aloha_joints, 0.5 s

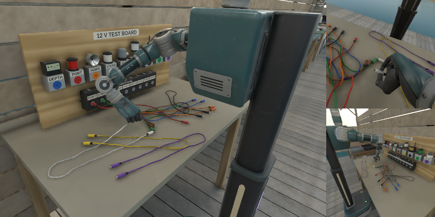R joints 78 4 -117 68 -72 95 70, 437 -26 57, 11 -43 -90, -99 -4 -10, 1, tips 18 35 106, 19 55 108, 7 46 62, -10 44 55, -22 42 50. Torso joints 758. Base. Camera -170 574 557, 53 -71 -46, -78 -62 5
[1.357, 0.070, -2.036, 1.180, -1.265, 1.650, 1.226, 0.01, 0.018, 0.035, 0.106, 0.019, 0.055, 0.108, 0.007, 0.046, 0.062, -0.010, 0.044, 0.055, -0.022, 0.042, 0.050, 0.758, 0.000, 0.000, 0.000]

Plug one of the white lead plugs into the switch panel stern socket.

[1.461, 0.115, -2.094, 1.399, -1.561, 1.587, 0.952, 0.00, 0.020, 0.050, 0.097, 0.022, 0.041, 0.098, 0.007, 0.046, 0.062, -0.010, 0.044, 0.056, -0.022, 0.042, 0.050, 0.756, 0.000, 0.000, 0.000]
